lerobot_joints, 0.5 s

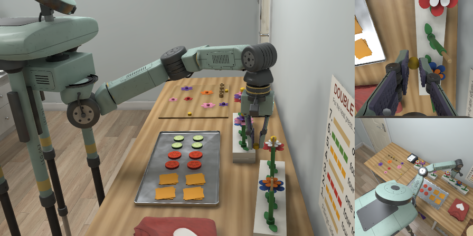R joints -36 111 87 68 71 101 51, 826 -2 993, -1 0 -100, 100 9 -1, 16. Torso joints 616. Base. Camera 1013 -916 1479, -39 83 -40, 92 40 -7
{"j1.pos": -36.0, "j2.pos": 110.6, "j3.pos": 86.9, "j4.pos": 68.0, "j5.pos": 71.3, "j6.pos": 100.7, "j7.pos": 50.7, "grip.pos": 13, "t1.pos": 616.1, "forward.pos": 0.0, "left.pos": 0.0, "turn_left.pos": 0.0}

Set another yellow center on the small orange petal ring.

{"j1.pos": -23.1, "j2.pos": 107.4, "j3.pos": 91.3, "j4.pos": 53.5, "j5.pos": 75.2, "j6.pos": 99.3, "j7.pos": 53.6, "grip.pos": 7, "t1.pos": 616.2, "forward.pos": -0.1, "left.pos": 0.0, "turn_left.pos": 0.0}
